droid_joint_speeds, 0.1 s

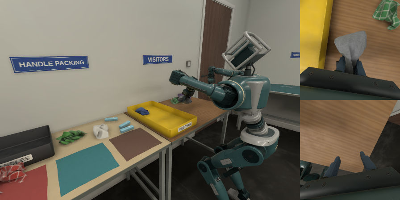R joints 99 59 -81 110 -80 103 21, 420 -269 952, 1 0 -100, 51 -86 0, 61. L joints 113 33 -108 118 -99 71 82, 451 89 901, 39 -4 -92, -8 -100 1, 22. Torso joints 282. Base. Camera -289 1059 1287, 76 -58 -30, -61 -79 -2

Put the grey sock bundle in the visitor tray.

[0.01, 0.01, 0.01, 0.00, 0.01, 0.01, -0.01, 0.45, 0.22, 0.11, -0.15, -0.26, 0.14, -0.11, -0.32, 0.80, -0.005, 0.000, 0.000, 0.00]
